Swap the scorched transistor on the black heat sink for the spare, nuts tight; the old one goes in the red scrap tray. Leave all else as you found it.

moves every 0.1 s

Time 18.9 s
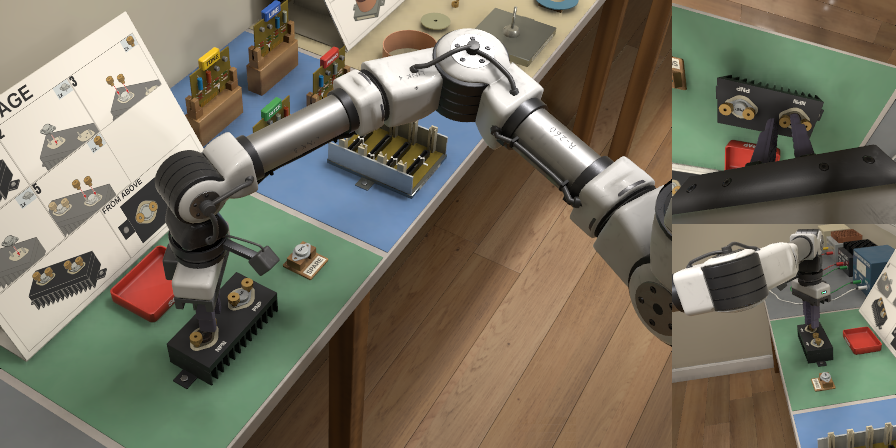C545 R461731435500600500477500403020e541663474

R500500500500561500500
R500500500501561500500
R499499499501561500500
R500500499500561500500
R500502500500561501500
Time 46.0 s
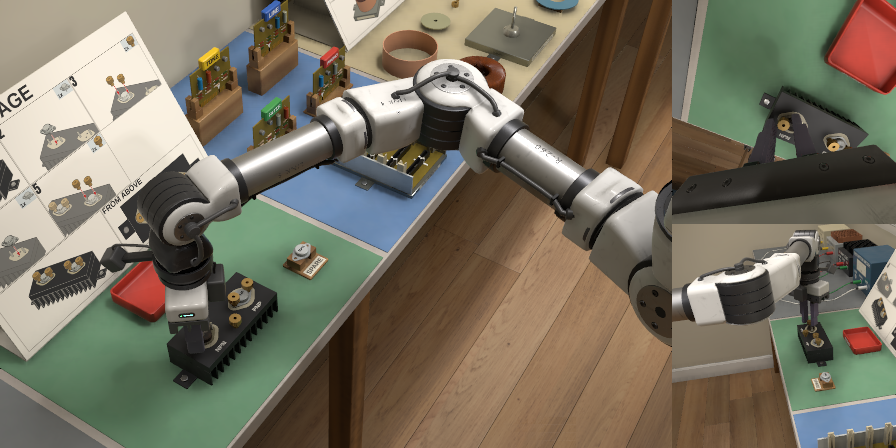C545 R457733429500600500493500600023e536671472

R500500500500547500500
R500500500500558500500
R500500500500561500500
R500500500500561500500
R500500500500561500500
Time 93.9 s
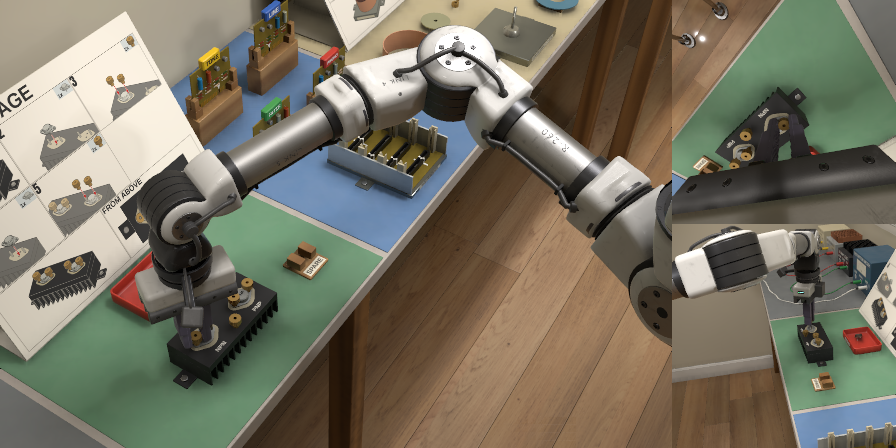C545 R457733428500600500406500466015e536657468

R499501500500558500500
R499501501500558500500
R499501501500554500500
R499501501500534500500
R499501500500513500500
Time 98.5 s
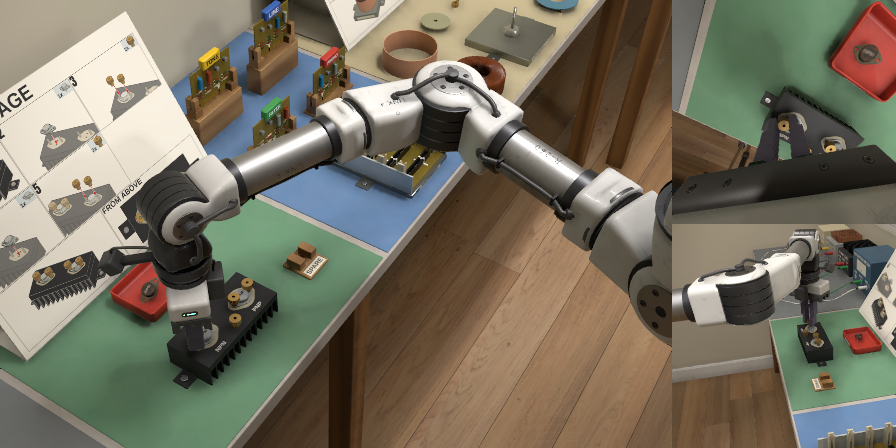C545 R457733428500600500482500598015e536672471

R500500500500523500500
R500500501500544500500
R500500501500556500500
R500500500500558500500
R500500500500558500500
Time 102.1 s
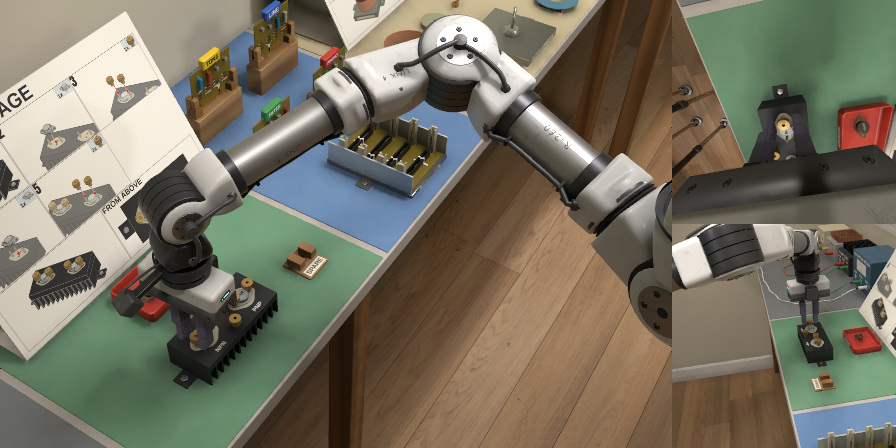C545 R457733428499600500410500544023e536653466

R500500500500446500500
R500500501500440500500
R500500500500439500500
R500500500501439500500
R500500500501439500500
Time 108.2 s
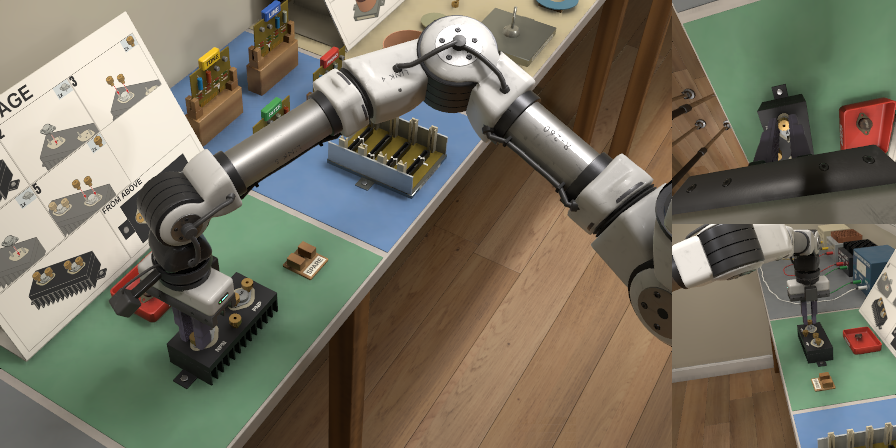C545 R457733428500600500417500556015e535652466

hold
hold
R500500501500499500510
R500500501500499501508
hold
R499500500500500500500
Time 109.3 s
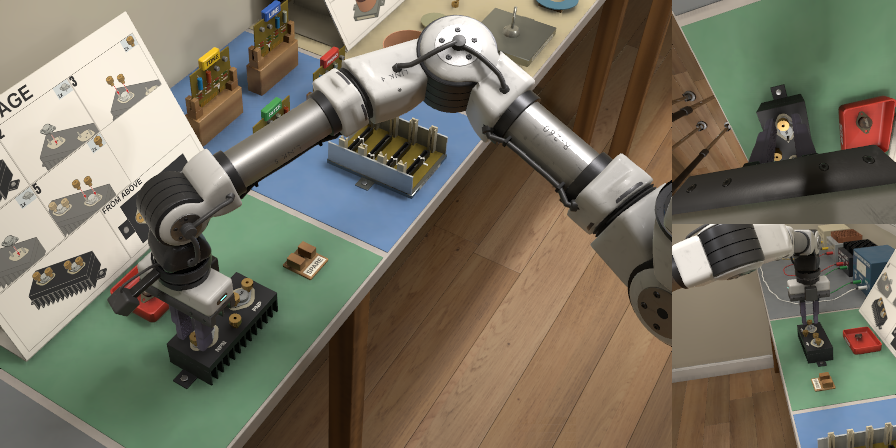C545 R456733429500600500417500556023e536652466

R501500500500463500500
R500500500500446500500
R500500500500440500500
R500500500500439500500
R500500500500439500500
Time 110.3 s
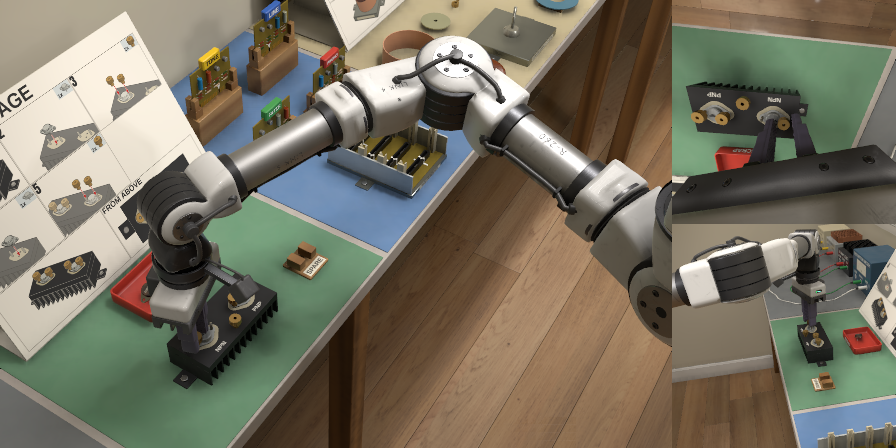C545 R457733429500600500485500401023e536662470

R500500500500439500500
R500500500500439500500
R500500500500439500500
R500501500500439500500
R500500500500439500500
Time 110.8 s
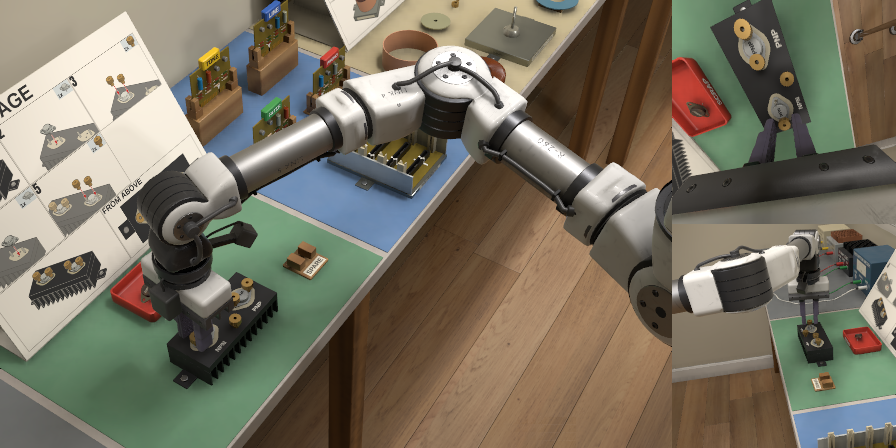C545 R457733429500600500582500443023e536667471

R500500500500439500500
R500500500500439500500
R500500500500439500500
R500500500500439500500
R500500500500439500500
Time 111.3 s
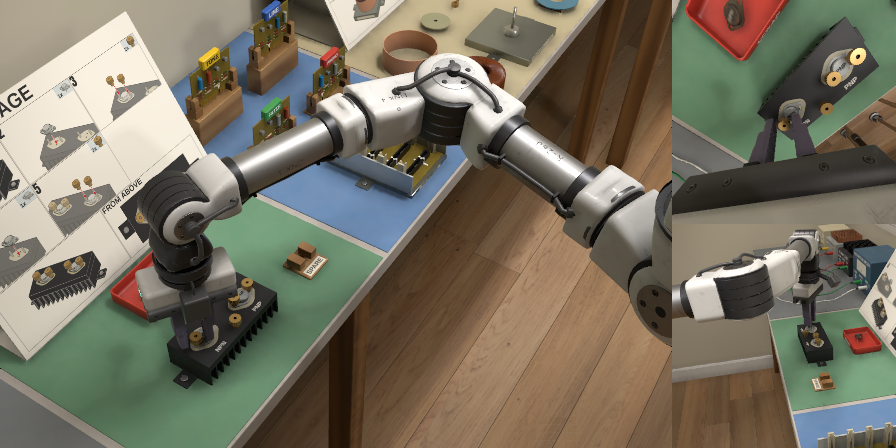C545 R457733429499600500588501548023e536670471

R500500500500439500500
R500500499500439500500
R500500499500439500500
R500500500500448500500
R500500501501463500500
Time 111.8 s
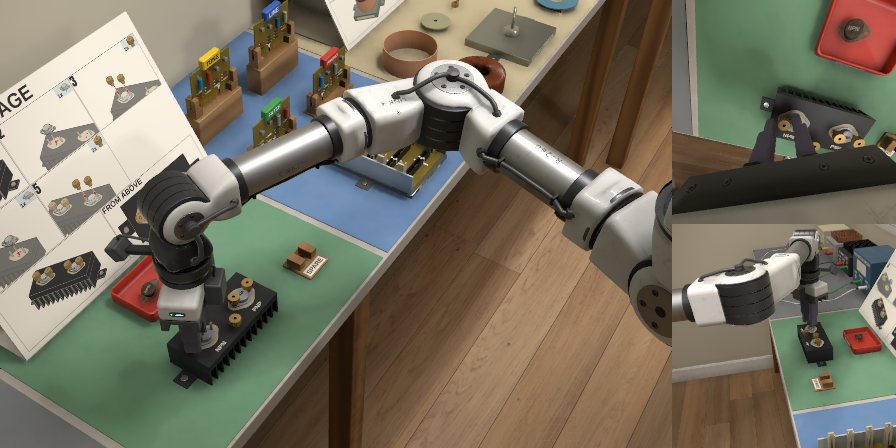C545 R457733429499600499500501600023e536672472

R500500500501479500477
R500500499500491500500
hold
hold
hold
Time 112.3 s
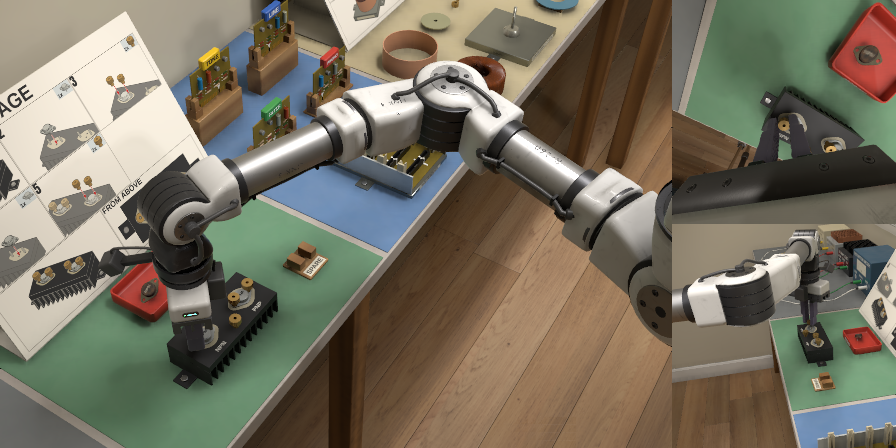C545 R457733428499600500481500598015e536672472

hold
R500500501500513500500
R500500501500535500500
R500500500500552500500
R500500500500557500500
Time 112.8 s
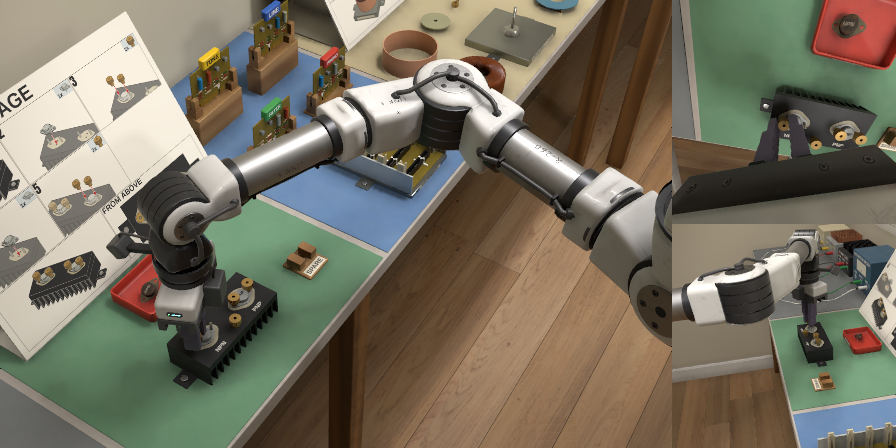C545 R457733429499600500524500597015e536671472

R500500500500558500500
R500500500500558500500
R500500500500558500500
R500500500500558500500
R500500500500558500500
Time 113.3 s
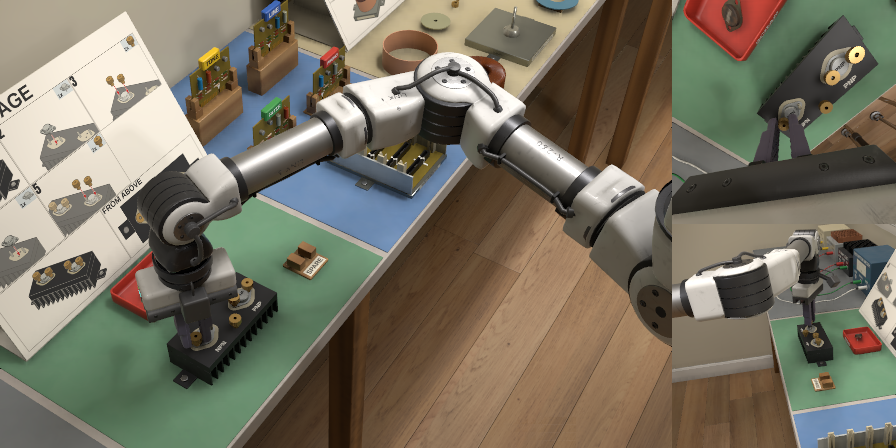C545 R457733429500600500596500527015e536669471

R500500500500558500500
R500500500500558500500
R499500500500558500500
R499500500500558500500e499499499
R499500500500558500500
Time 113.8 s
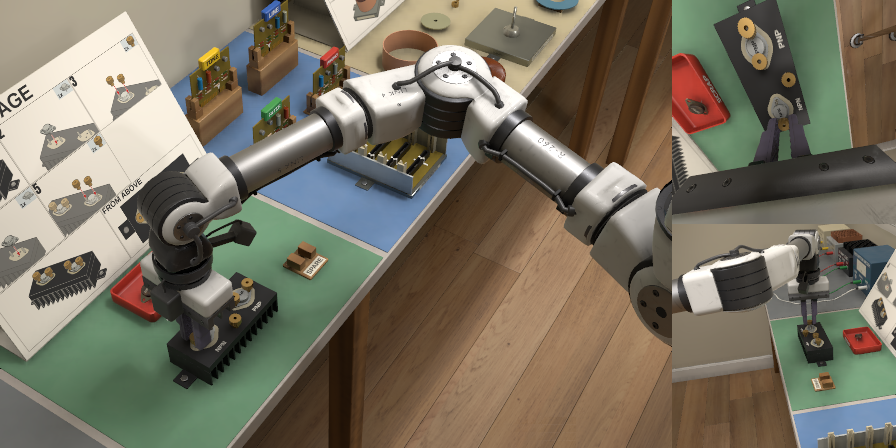C545 R457733429500600500571500429015e536666471

R499500500500558500500
R499500500500558500500
R499500500500558501500
R499500500500558501500
R499500500500558500500
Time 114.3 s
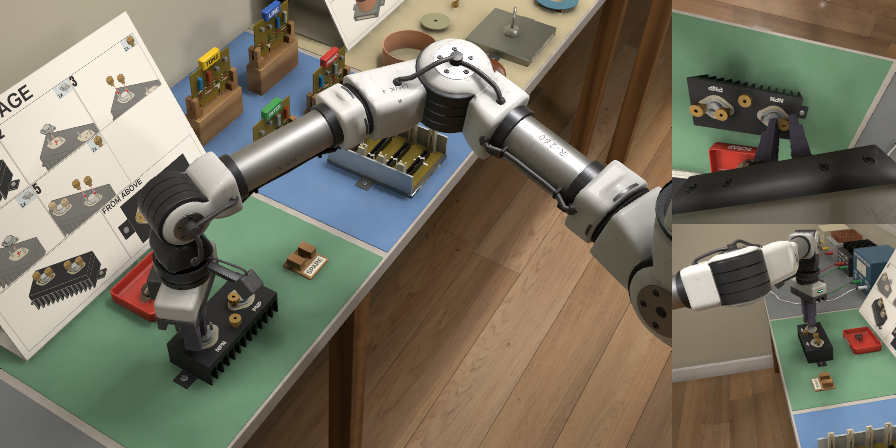C545 R457733428500600500473499404015e536663470

R499500500500558500500
R499500501500558500500
R499500501501558500500
R499500501501558500500
R499500501500558500500
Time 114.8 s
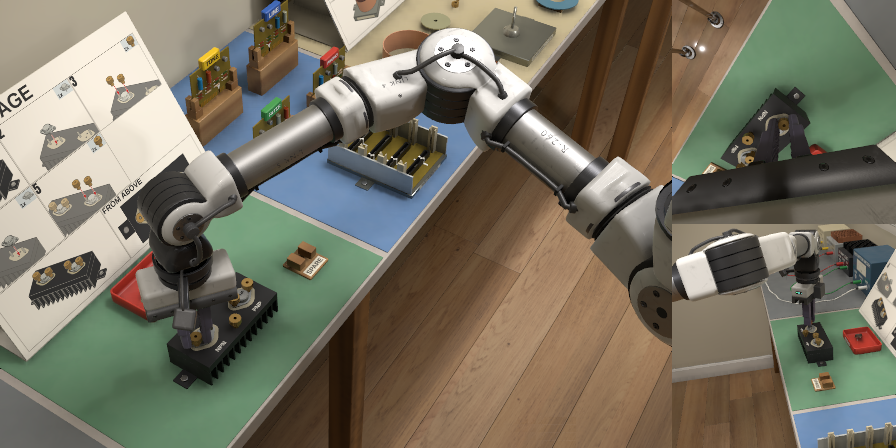C545 R457733428500600500403500476015e536658468

R499500501500558500500
R499500501500557500500
R499500501501545500500
R500500501501523500500
hold
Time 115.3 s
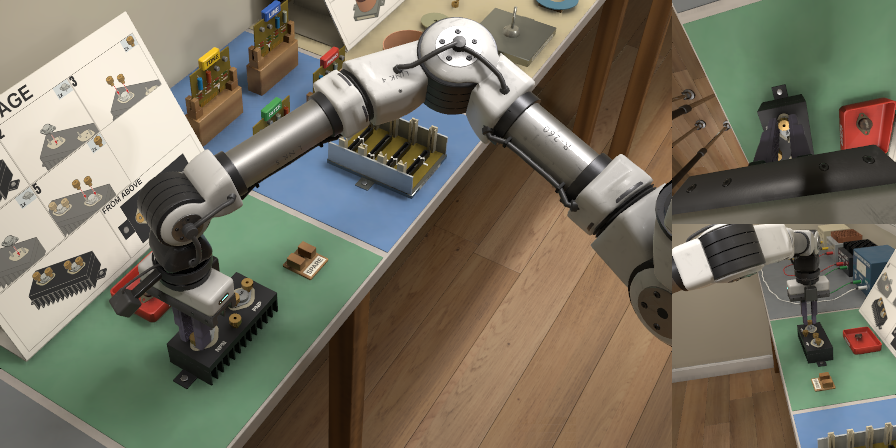C545 R457733428500600500417500556015e536653466

hold
R500500501500500500510
R500500501500500500508
hold
hold
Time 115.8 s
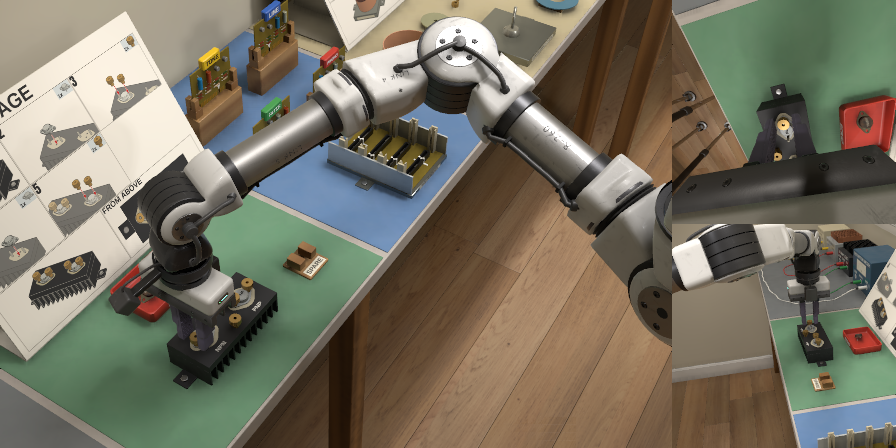C545 R457733429500600500417500556023e536653467

R500500500500496500500
R500500499500477500500
R500500499500456500500
R500500500500446500500
R500500500500444500500
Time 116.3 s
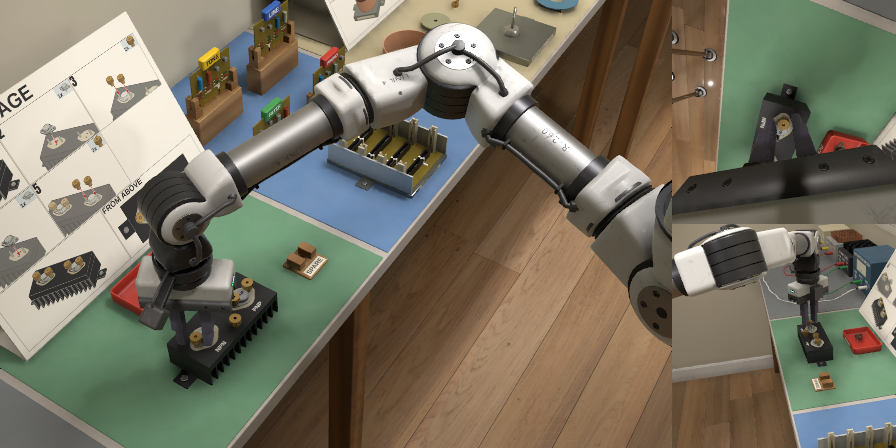C545 R457733429500600500400500497023e536656468

R500500500500443500500
R500500500500443500500
R500501500500443500500
R500500500500443500500
R500500500500443500500
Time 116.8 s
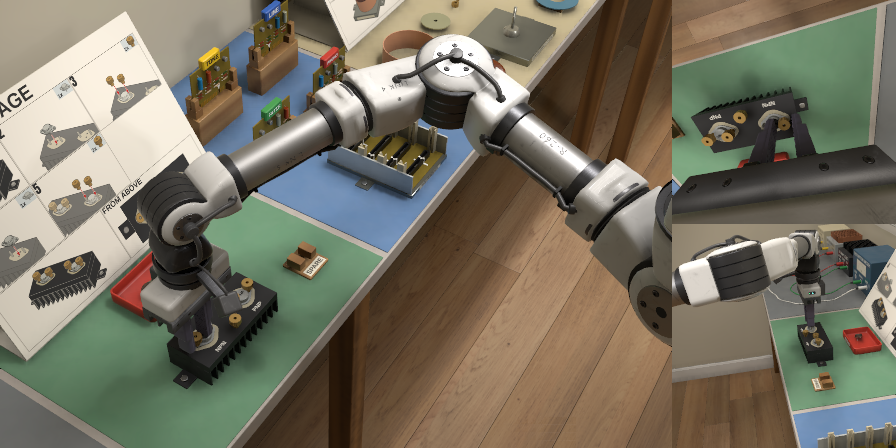C545 R457733429500600500452500412023e536661469

R500500500500444500500
R500501500500444500500
R500500500500443500500
R500500500500443500500
R500500500500443500500
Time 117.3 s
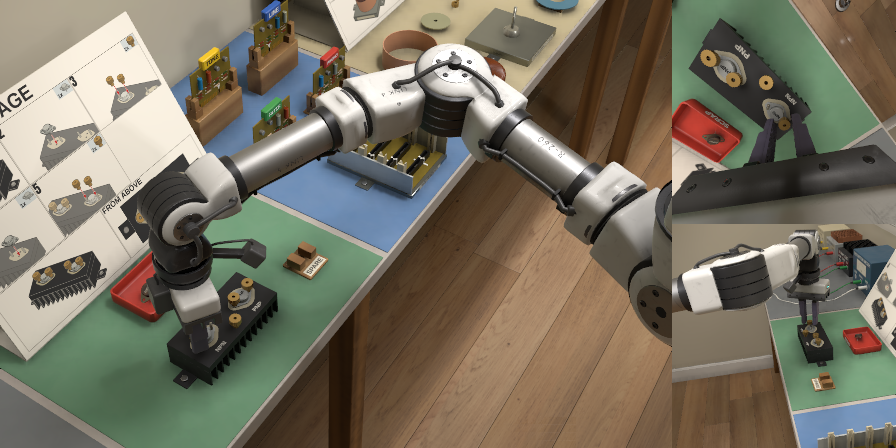C545 R457733429500600500551500414023e536665470

R500500500500443500500
R500500500500444500500
R500500500500444500500
R500500500500443500500
R500500500500443500500
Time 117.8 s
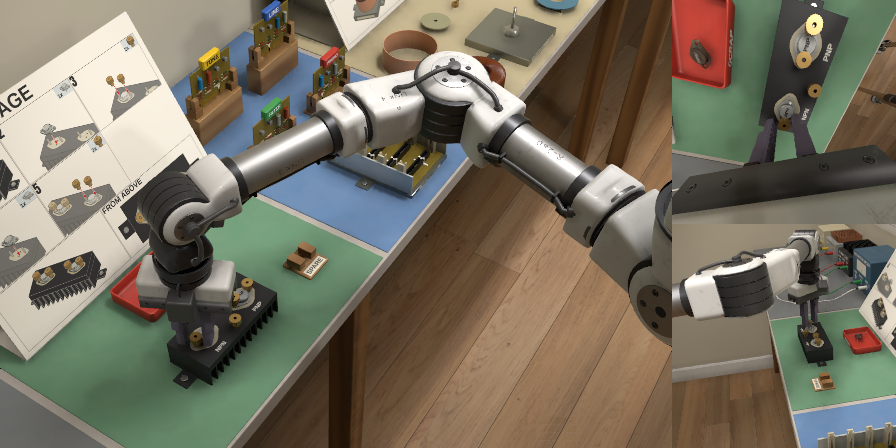C545 R457733429499600500600501500023e536668471

R500500500500443500500
R500500500500443499500
R500500500500446499500
R500500499500458500500
R500500500500472500477
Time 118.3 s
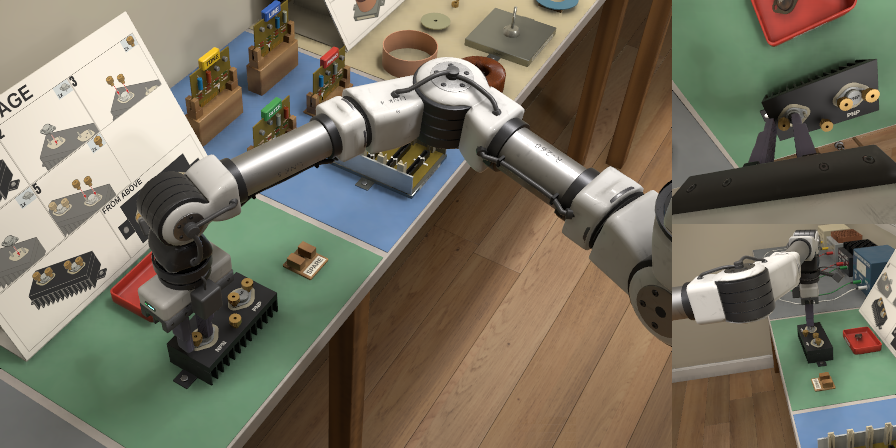C545 R457733429500600500562500578023e536671471

R500500500500486500500
hold
hold
R500500500500504500500
R500500500500523500500
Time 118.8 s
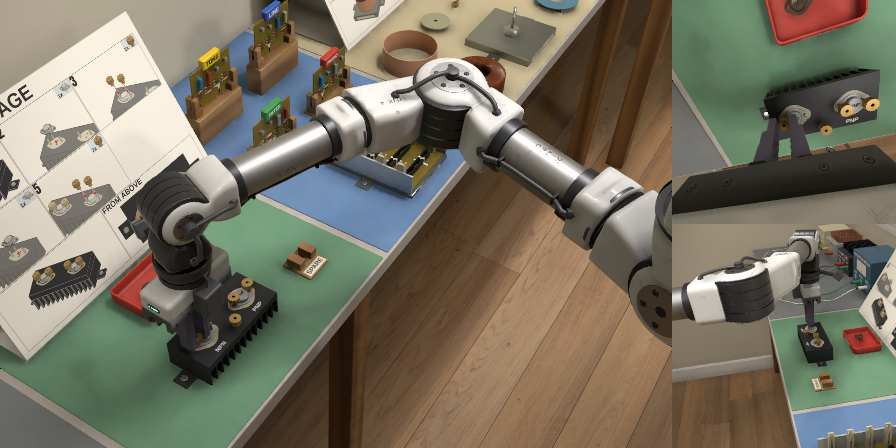C545 R457733429500600500560500580015e536671471

R500500500500544500500
R500500500500555500500
R500500500500556500500
R500500500500557500500
R500500500500557500500
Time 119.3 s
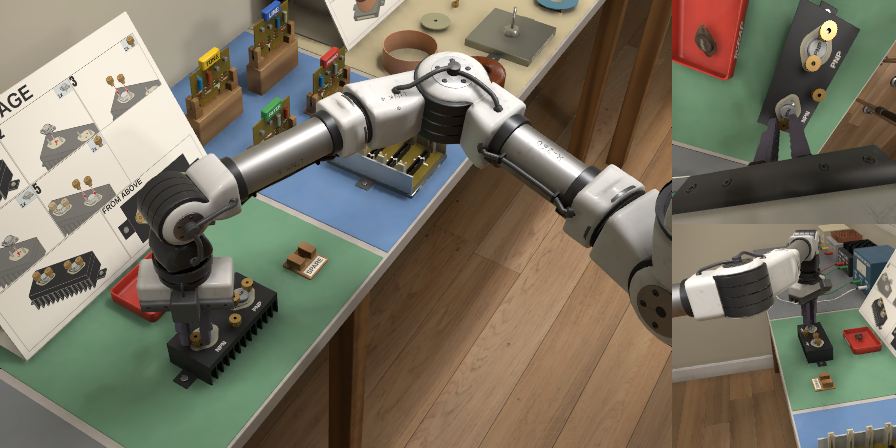C545 R457733429500600500600500493015e536669471

R500500500500557500500
R499500500500557500500
R499500500500557500500
R499500500500557500500
R499500500500557500500
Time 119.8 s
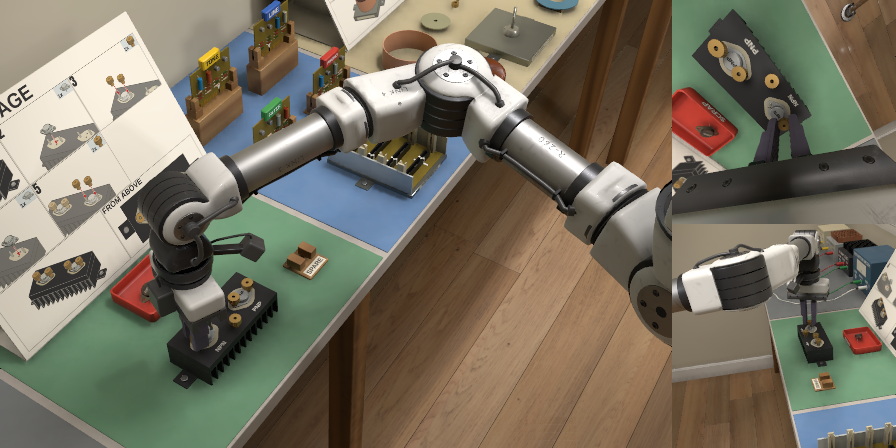C545 R457733429500600500544500410015e536665471

R499500500500557500500
R499500500500557500500
R499500500500557500500e499496498
R499500500500557500500
R499500501500557500500
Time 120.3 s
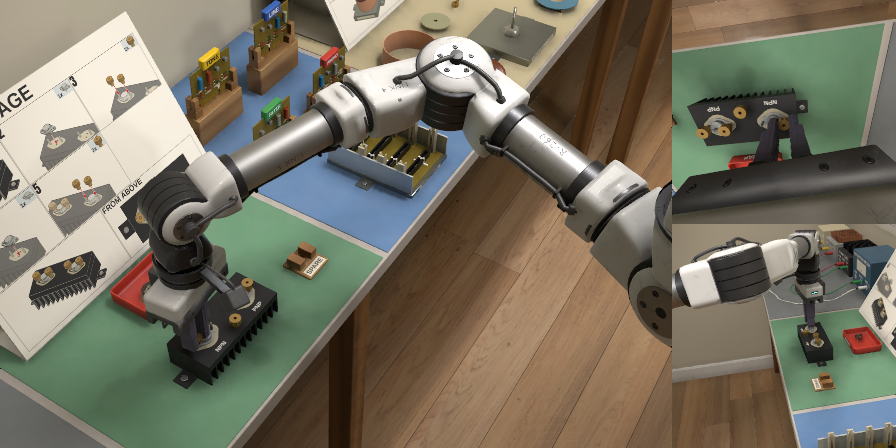C545 R457733429500600499445499416015e536662470

R500500500501557500500
R500500500501557500500
R500500500500557500500
R500500500499556500500
R500500500500552500500
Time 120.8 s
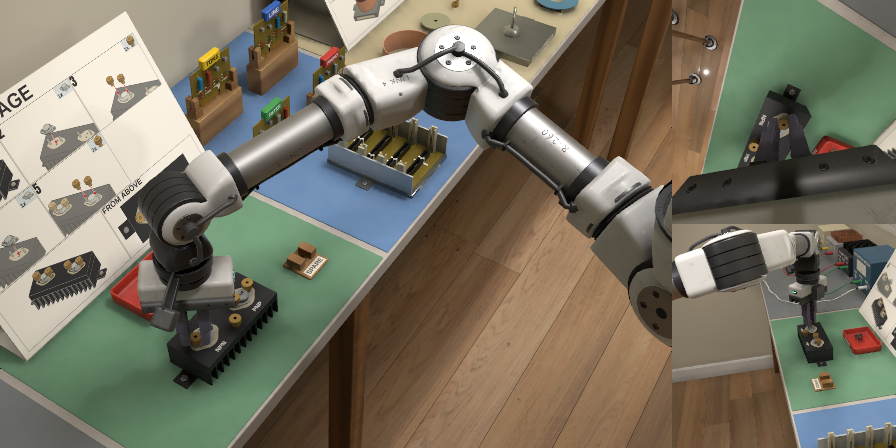C545 R457733429500600500400500502015e536657468

R499500500500547500500
R499500500500541500500
R499500500500534500500
R499500500500521500500
hold
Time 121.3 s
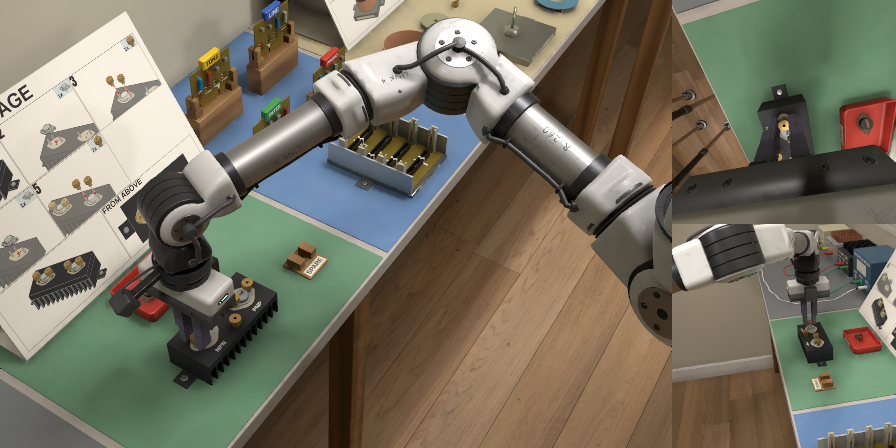C545 R457733428500600500417500556014e536654466

hold
hold
R500500501500500500510
R500500501500500501509
hold
R500500500500499500500
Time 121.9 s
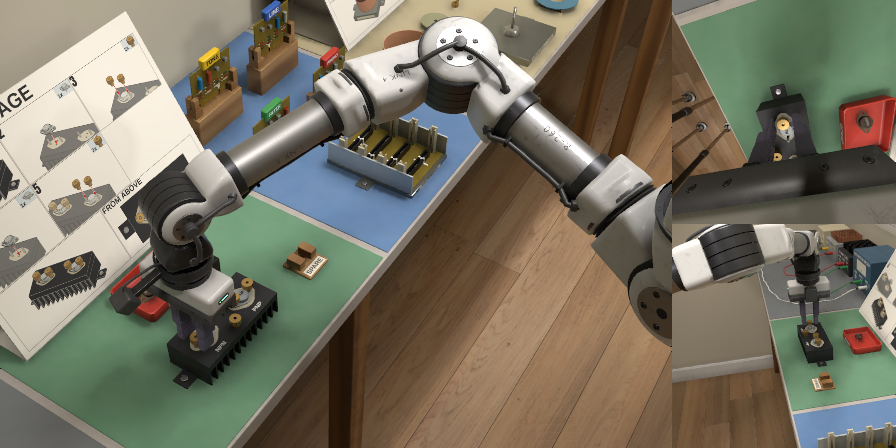C545 R457733429499600500417500556023e536653467

R500497499
R500493499
R500491500500488500500
R501493501500467500500
R502496502500451500500
